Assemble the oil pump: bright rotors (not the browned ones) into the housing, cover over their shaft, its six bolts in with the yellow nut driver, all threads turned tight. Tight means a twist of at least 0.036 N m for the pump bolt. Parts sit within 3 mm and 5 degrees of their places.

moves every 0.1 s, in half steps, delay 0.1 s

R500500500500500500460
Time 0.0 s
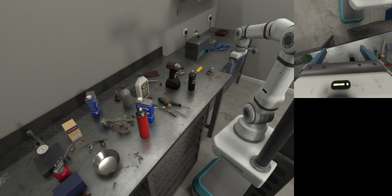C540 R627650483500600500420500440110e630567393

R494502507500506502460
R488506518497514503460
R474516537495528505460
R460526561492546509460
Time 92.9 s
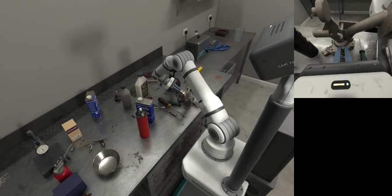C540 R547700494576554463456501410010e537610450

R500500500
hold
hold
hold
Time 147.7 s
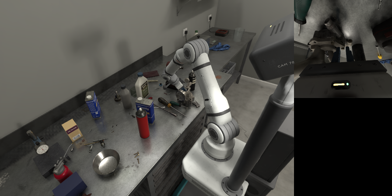C540 R554702502558580514474502597017e549589434

R479456492498494502503
R468442485492484500500
R460434475484472499500
R448428464474456497500
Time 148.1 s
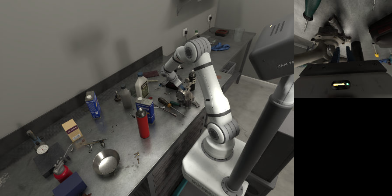C540 R549692500557581515467505594020e549584427

R440426455468442497500
R433426449462432496500
R431426451460428496500
R430432463460426494500
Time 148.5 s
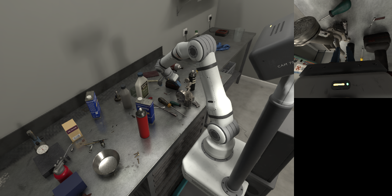C540 R537678491552583519433526569020e551577414

R429440477463424490500
R429452497468424487500
R427462515473422484500
R426468529475420482500
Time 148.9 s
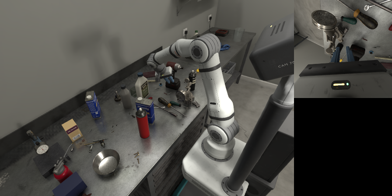C540 R524667487547585524412541525020e550576409

R425472535477420481500
R425472537477420481500
R425474537479420481500
R425472537479420483500
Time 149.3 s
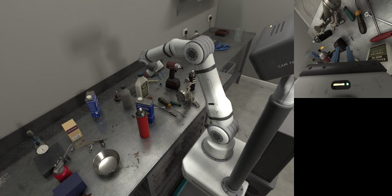C540 R509661494541585534420551469020e545578411

R425472537479418483500
R423474537479418483500
R423474537479418481500
R423474535479420481500
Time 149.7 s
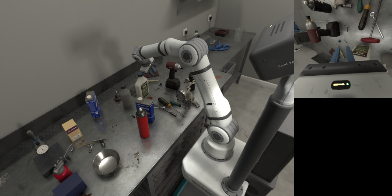C540 R493655501530586541457551426020e540581413

R424474533479420481500
R424474533479420483500
R424474533479418483500
R426474531479420483500
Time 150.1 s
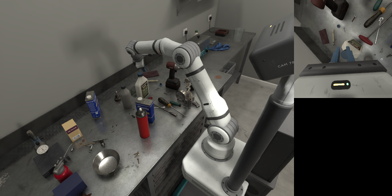C540 R478650508518589541510540409020e534586419

R428476530481424484500
R435478525483432484500
R444482523484440486500
R455488519488450489500
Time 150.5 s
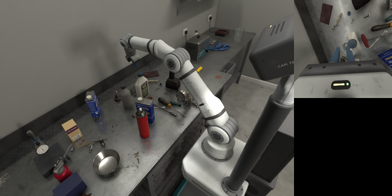C540 R464645514508593535559524423020e525597428

R462498516491456492500
R465520513495458493500
R461546510497458493500
R457578509500452492500
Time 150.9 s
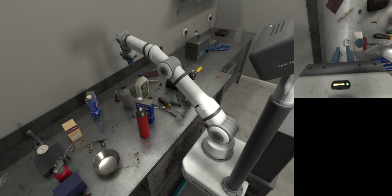C540 R455645518504595530582514445020e517611436

R453602508502448492500
R449618508502444492500
R447624507504442493500
R447628507504440493500
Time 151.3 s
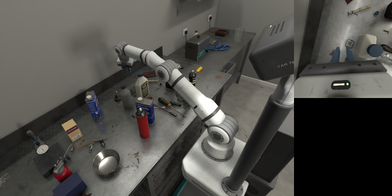C540 R446664520498595530597509477020e514616437

R449626508504440493500
R453622508503444495500
R456614507503450495500
R466594505503462497500
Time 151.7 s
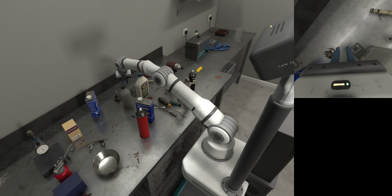C540 R436690521491595530598503518020e509627440

R477572501501474496500
R489546502
R496526501500496500500
R500508500
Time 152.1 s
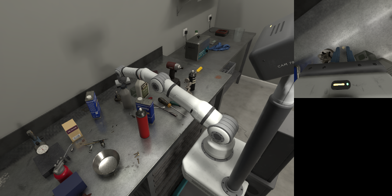C540 R431706522488595529593500537020e506638442

hold
hold
hold
hold
hold
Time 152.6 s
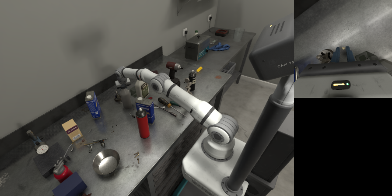C540 R431707522488595529593501537020e506638442

hold
R500506500
R502512500
R502520500
R502522500
R502522500
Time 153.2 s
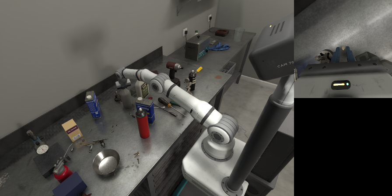C540 R431710522488595529593501537020e505639443

R500516500
hold
hold
R500498500500500500480
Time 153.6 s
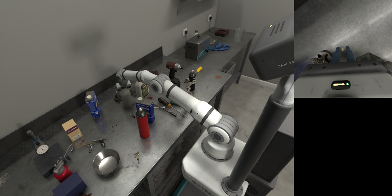C540 R431713522488595529593501537020e505639443

hold
hold
hold
hold
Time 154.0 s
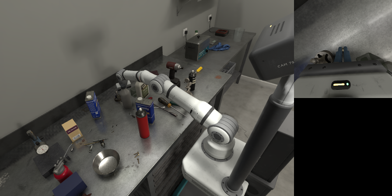C540 R431713522488595529593501537005e505640443

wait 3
R502490498
R505478495
R513456488498500500500
R521436480497500497500
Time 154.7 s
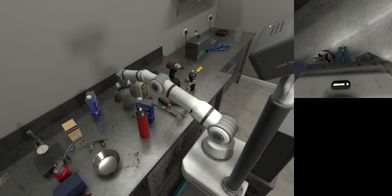C540 R431711522488595529593501537005e506638443

R531410470495500497500
R539394459493500496500
R547384453491500496500
R549382451489500496500
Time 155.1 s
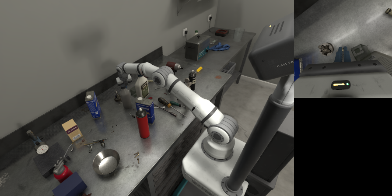C540 R436695516489596526593501537005e510622439

R549382451489500496500
R549382451491500496500
R547384451491500494500
R544390448489500494500
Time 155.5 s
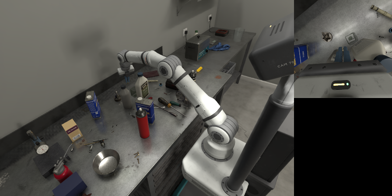C540 R446671507491598519593501537005e519605431

R531418441485500493500
R516452432481500492500
R495500419476500489500
R478536410472500488500
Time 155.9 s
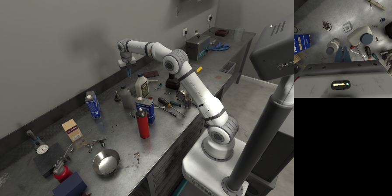C540 R452654495495599510593500537005e524596426

R464566400468500487500
R459578395468500487500
R457582395468500487500
R457582395466500487500
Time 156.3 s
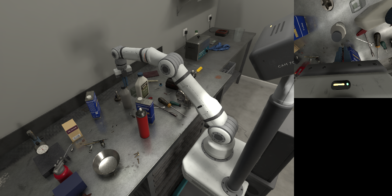C540 R446665476504599490593500537005e517601424

R457580397466500487500
R459580395466500487500
R465580394466500487500
R478578393464500486500
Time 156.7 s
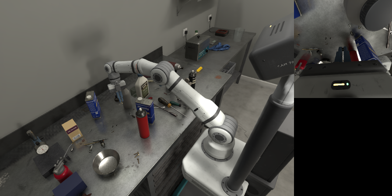C540 R437681454513594467593500537005e507611423

R492578392463500484500
R505578391461500483500
R515574393461500483500
R519570400462500486500
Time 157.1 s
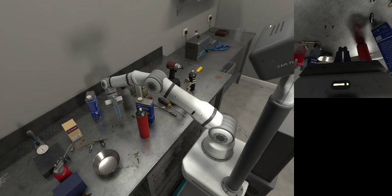C540 R435697432523580445593499538005e499621421

R519560418470500487500
R515552440477502491500
R509538465487502495500
R503526484495500497500
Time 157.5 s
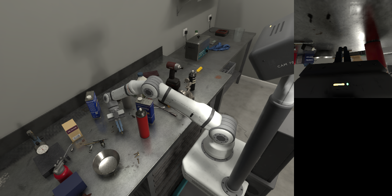C540 R438710415529564429593500537005e494628419

R501514496
R500508498500500500511
hold
hold
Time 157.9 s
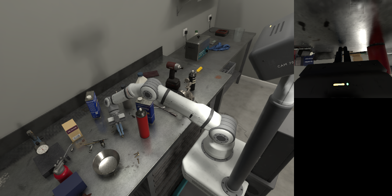C540 R438714413530562427593499537005e493630419

hold
hold
hold
R500494500
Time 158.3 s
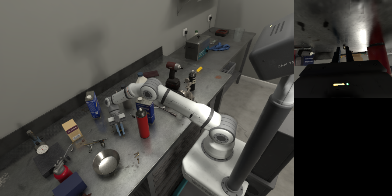C540 R438714413529562427593500537016e493630419

R500488500504500501504
R502482500513498507500
R502480498526498514500
R503482497543498521500
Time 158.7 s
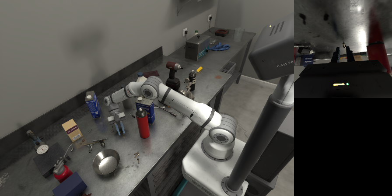C540 R438711413527569433593500538020e495623417

R503488497558498527500
R504492499569498533500
R504494501575496534500
R503494503576496535500
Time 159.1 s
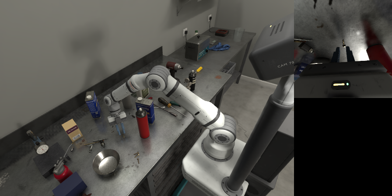C540 R439710413513592464592502539020e502607408

R500492502575496534500
R500490502569498533500
R500488500561498529500
R500488500554498526500
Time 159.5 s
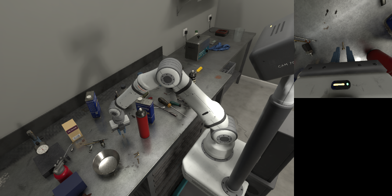C540 R440708413492599513591502542020e513591392

R500488500548496523500
R500488502544498522500
R500490500543498521500
R500494500541498521500
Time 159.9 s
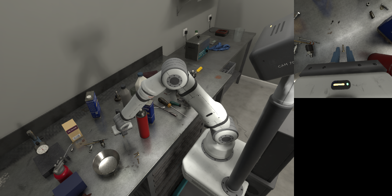C540 R440706413477587544590501544020e517587383

R500502500537498518500
R500512500528500514500
R498520500519500508500
R500518502509500504500
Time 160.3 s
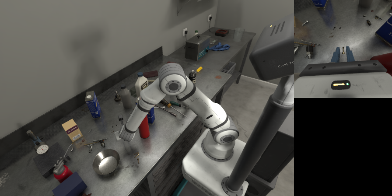C540 R440707413468572561589501546020e514588377

R500516502
R500508500
hold
hold
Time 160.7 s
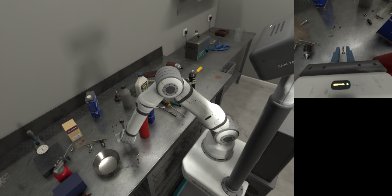C540 R440710413467570563589500546020e511591376

hold
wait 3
R500506500
R500512500500502500500
R500520500500504500500
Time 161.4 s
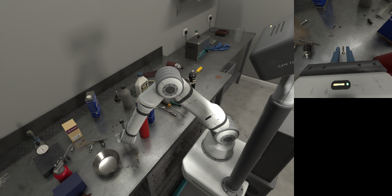C540 R440711413467570563589500546020e511591376

R500522500
R500518500
R500512500
R500506500
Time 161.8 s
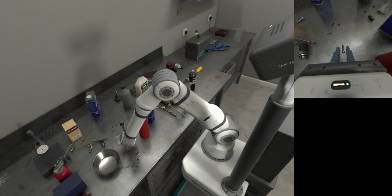C540 R440715413468570564590500544020e508594376

hold
hold
R500498500500500500480
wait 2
R500500500
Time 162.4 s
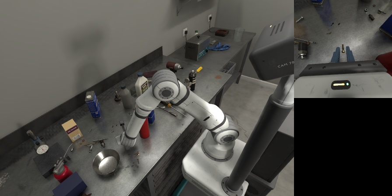C540 R440715413468570564590500544013e508594376

hold
hold
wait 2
R500492500
R500480500
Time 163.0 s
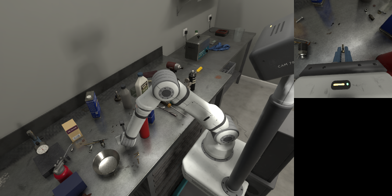C540 R440715413468570564590500544010e508594376

R502456500500502502500
R504432501500504502500
R505402503499506504500
R505380503499508504500
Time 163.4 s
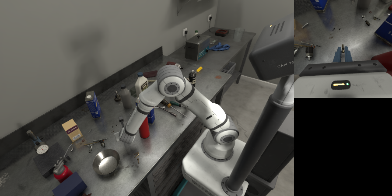C540 R440705413469570564590501543010e513590376

R507366506499508504500
R507362506499510504500
R509362506499510506500
R507362506499510506500
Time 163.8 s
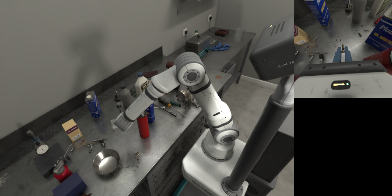C540 R441678414470570565593505537010e529579377

R510366508499514506500
R512378513496518507500
R518404522493530515500
R525432534492544521500
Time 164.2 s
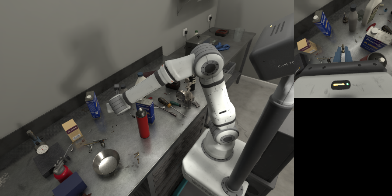C540 R443652416473570567596511527010e543573377

R535466546490558529500
R540488553489568532500
R543502556488574536500
R543504556490576537500
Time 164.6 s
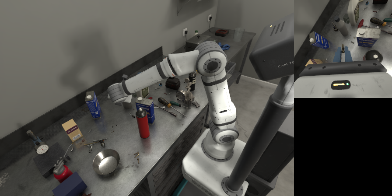C540 R451646425488571570594531485010e546572379

R545504557494578538500
R547504557496578538500
R545506557498578536500
R545506557498578536500
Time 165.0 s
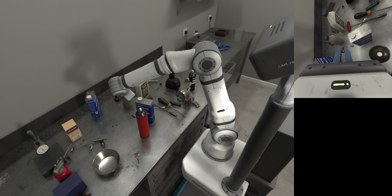C540 R460647436506573568562551440010e544572382

R546504555503578535500
R546502555505580536500
R546504555507580532500
R544506554507580532500
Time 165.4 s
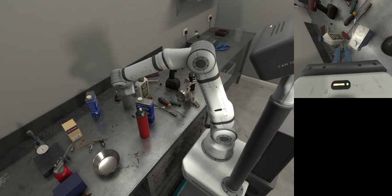C540 R469647447523576561507561421010e541574387

R546504555512580531500
R546504555514580530500
R546504555515580526500
R544504554517580526500
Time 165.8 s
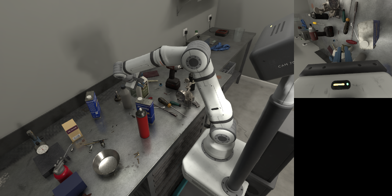C540 R480649460541578548448563442010e538576395

R544504552519580525500
R544504552520580521500
R544504552521580519500
R542504554523582517500
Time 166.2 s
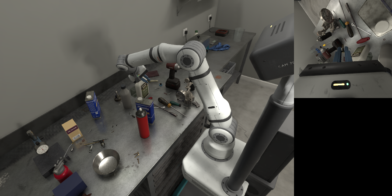C540 R488649469550579534420558483010e536578401

R544504554526582514500
R544504552524582511500
R544504554525580509500
R544504554525582507500
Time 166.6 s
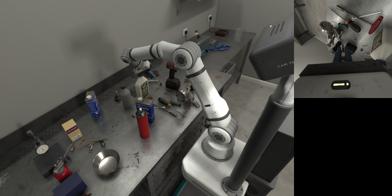C540 R496651480558580516422548539010e534583411

R542504554528582504500
R542504554527582500500
R542504554527580498500
R544506552526580495500
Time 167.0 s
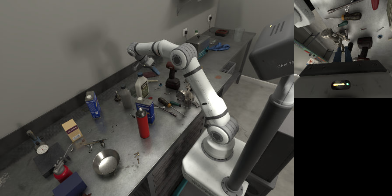C540 R505651491560580497457535583010e533589423

R547518541524576493500
R553532528522572492500
R562554505520564492500
R570574486516558491500
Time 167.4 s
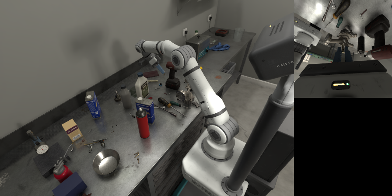C540 R517658498557579477513520597010e536596436

R578592471514552493500
R579600464511550494500
R582604460511548494500
R580602460511548494500
